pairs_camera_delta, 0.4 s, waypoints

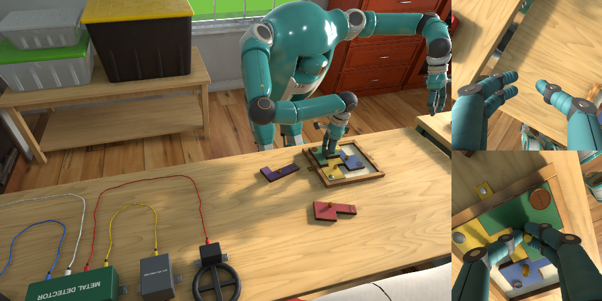R 409 2 1138, -3 72 69, 15 -68 72, 3, tips 0 -13 144, 12 5 146, -12 8 146. L 815 -157 1102, 22 89 39, -75 41 -52, 24, tips 0 21 145, 12 -20 146, -12 -20 146. Base. Camera 1537, 1 -74 -67

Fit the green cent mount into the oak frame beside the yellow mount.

R: position x=+1 y=+7 z=+7 rotation rx=-0.1 ry=+0.0 rz=+0.0 grip=-3 thumb thumb_x=+0 thumb_y=+6 thumb_z=-2 index index_x=+0 index_y=-2 index_z=-1 middle middle_x=+0 middle_y=-8 middle_z=-3 | L: position x=+0 y=+0 z=+0 grip=+1 thumb thumb_x=+0 thumb_y=+0 thumb_z=+0 index index_x=+0 index_y=-1 index_z=+0 middle middle_x=+0 middle_y=-1 middle_z=+0
